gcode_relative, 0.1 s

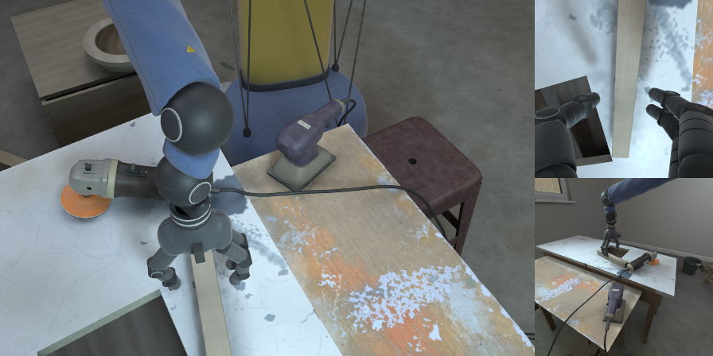R 972 -424 152, -1 1 -100, 0 100 1, 79, tips 0 -51 176, 15 50 178, -15 50 179. Camera 1474 -424 997, -62 14 -77, 22 98 0

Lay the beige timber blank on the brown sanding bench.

G91 G1 X-0.1 Y-0.2 Z0.0 A0.0 B0.0 C0.0 S79.2
